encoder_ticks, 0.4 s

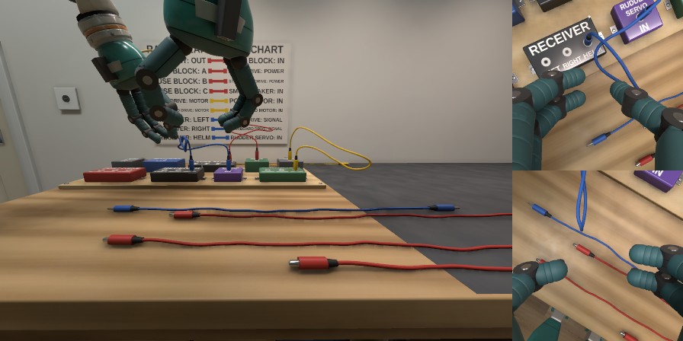R joints 145 44 -95 116 94 -59 161, 432 73 133, 32 26 -91, 56 -83 -4, 50, tips 0 -34 131, 12 33 132, -12 33 132. L joints 109 81 -69 112 -83 70 -60, 542 184 125, 31 -28 -91, -48 -87 11, 22, tips 0 20 146, 12 -19 146, -12 -19 147. Torso joints 396. Base. Head 0 13. Camera 191 0 125, 98 0 -22, 0 -100 0
3697,2550,968,3368,3119,1378,3881,50,0,-34,131,12,33,132,-12,33,132,3290,2971,1266,3317,1103,2843,1367,22,0,20,146,12,-19,146,-12,-19,147,396,0,0,2048,2048,2191

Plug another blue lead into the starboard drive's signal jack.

3680,2641,1025,3335,3263,1293,3549,21,0,-22,129,12,20,130,-12,20,130,3323,2987,1326,3402,1149,2832,1429,26,0,22,146,12,-21,146,-12,-21,147,396,0,0,2048,2048,2191
